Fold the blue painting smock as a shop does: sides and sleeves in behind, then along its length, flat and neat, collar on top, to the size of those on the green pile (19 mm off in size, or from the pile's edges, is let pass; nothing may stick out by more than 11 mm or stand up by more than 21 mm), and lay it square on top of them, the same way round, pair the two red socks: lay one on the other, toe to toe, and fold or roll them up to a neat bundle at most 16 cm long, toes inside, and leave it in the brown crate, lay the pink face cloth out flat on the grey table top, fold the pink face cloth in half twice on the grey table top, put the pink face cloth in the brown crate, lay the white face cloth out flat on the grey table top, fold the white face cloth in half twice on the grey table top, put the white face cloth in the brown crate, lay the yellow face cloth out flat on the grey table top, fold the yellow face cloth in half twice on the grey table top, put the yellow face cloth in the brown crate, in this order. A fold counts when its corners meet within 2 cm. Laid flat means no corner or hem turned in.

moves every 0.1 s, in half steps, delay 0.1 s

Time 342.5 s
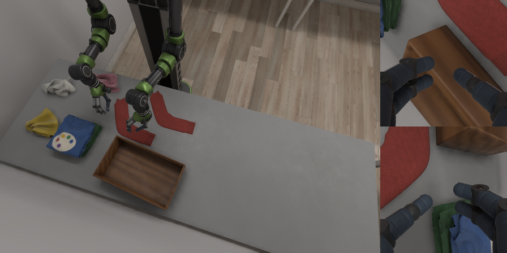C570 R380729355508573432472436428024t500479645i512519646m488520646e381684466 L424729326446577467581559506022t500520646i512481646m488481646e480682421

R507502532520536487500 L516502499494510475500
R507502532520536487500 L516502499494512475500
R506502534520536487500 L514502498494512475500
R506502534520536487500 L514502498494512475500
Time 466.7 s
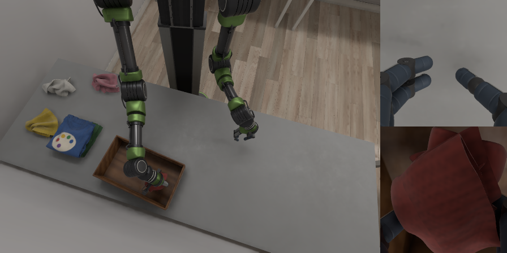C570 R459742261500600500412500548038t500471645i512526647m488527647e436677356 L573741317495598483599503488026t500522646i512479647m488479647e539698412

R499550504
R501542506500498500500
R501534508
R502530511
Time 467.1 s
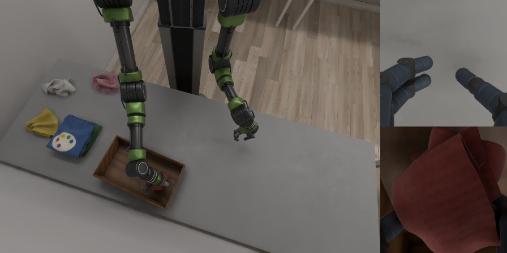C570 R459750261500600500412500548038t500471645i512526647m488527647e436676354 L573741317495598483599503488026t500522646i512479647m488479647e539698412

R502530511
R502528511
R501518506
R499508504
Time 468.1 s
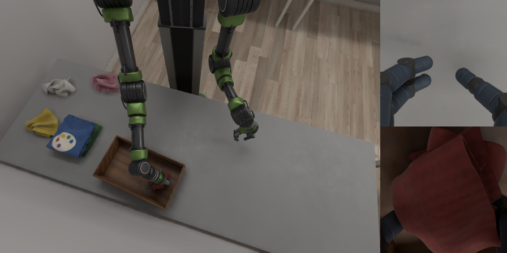C570 R460757263500600500412500547038t500471645i512526647m488527647e436676354 L573741317495598483599503488026t500522646i512479647m488479647e539698412

Rt500463500i500540500m500537500
Rt500469499m500535498
Rt500478497i500522497m500523497
Rt500489498i500510498
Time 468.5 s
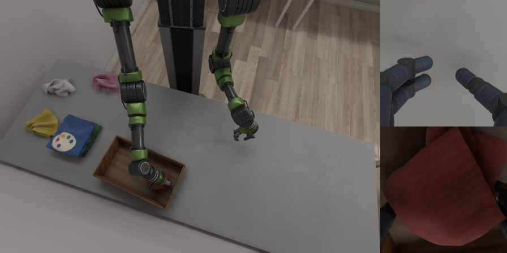C570 R460757263500600500412500547104t500439647i512561649m488560649e436676354 L573741317495598483599503488026t500522646i512479647m488479647e539698412

hold
hold
hold
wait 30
R500482502
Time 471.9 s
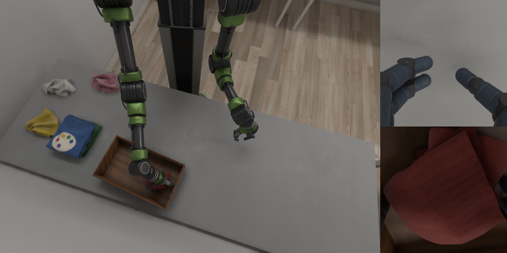C570 R460757263500600500412500547126t500428645i512571647m488571647e436676354 L573741317495598483599503488026t500522646i512479647m488479647e539698412

R500468502
R500456502
R499456504
R500454502
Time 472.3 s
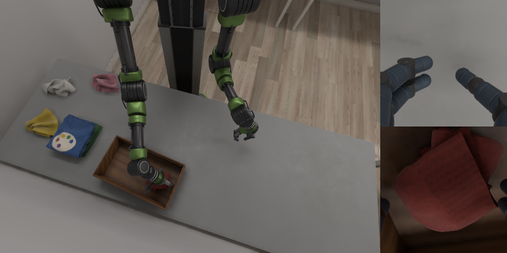C570 R460751263500600500412500547126t500428645i512571647m488571647e436678356 L573741317495598483599503488026t500522646i512479647m488479647e539698412

R500454502
R500454502
R500454502
R498446502
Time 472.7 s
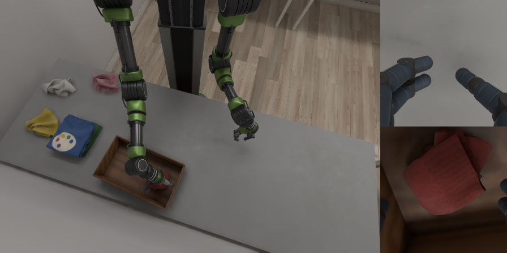C570 R460743263500600500412500547126t500428645i512571647m488571647e436679357 L573741317495598483599503488026t500522646i512479647m488479647e539698412

R498438502
R498432502
R500430502
R500430502
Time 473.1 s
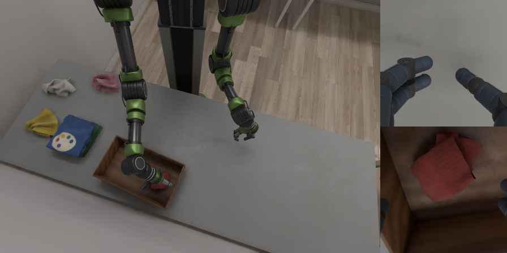C570 R460733263500600500412500547126t500428645i512571647m488571647e436679358 L573741317495598483599503488026t500522646i512479647m488479647e539698412

R500434502
R500454502
R500476502
hold
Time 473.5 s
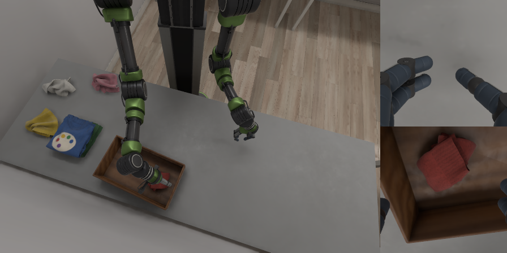C570 R460723263500600500412500547126t500428645i512571647m488571647e436678357 L573741317495598483599503488026t500522646i512479647m488479647e539698412

hold
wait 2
R500492502e500492498 L500492502e500494498
R500480502e500480498 L500480502e500482498
R500464502e500464498 L500464502e500466498
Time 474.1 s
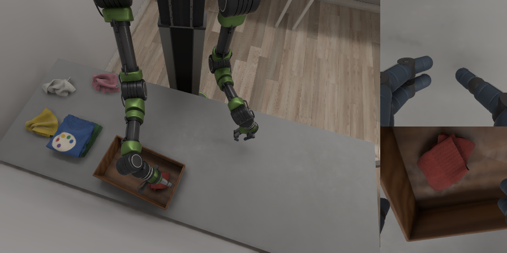C570 R460722263500600500412500547126t500428645i512571647m488571647e436678357 L573741317495598483599503488026t500522646i512479647m488479647e539698412

R498450502e500454498 L500450502e501456496
R497438504e499448496 L500438502e501452496
R499440504e500448498 L500440502e501450496
R500442502e500446498 L500442502e501450496
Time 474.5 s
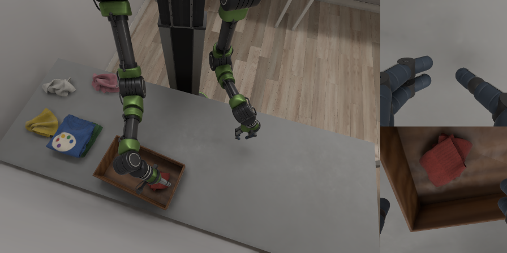C570 R460714263500600500412500547126t500428645i512571647m488571647e436671357 L573733317495598483599503488026t500522646i512479647m488479647e539691412

R500448502e500448498 L500448502e501450496
R500452502e500448498 L500452502e500450498
R500448502e500448498 L498450502e500450498
R500448502e500448498 L498448502e500450498
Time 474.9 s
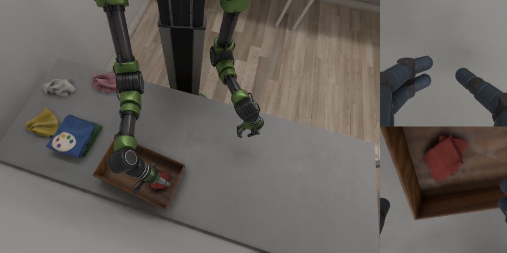C570 R460704263500600500412500547126t500428645i512571647m488571647e436660356 L573722317495598483599503488026t500522646i512479647m488479647e539680412

R500448502e500448498 L500448502e500450498
R499450504e500448498 L500448502e500450498
R499450504e500448498 L500450502e500450498
R500450502e500448498 L500450502e500450498
